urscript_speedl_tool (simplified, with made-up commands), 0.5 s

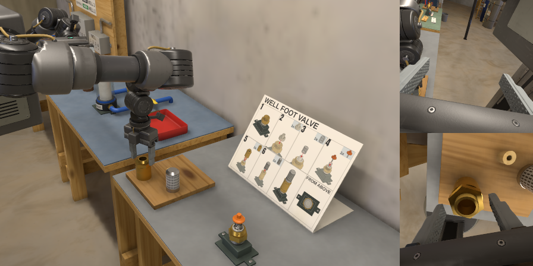R -185 725 1133, 1 100 0, 84 -1 -54, 68. L -402 411 1230, 35 22 -91, -93 -4 -36, 110. Camera 1601, 1 48 88, 100 -2 0

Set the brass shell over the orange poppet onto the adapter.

right: speedl(in_tool([0.000, 0.000, 0.021, 0.00, 0.00, 0.00]), a=5)
right: rq_move(97)
left: speedl(in_tool([0.000, 0.000, 0.000, 0.00, 0.00, 0.00]), a=5)
left: rq_move(0)
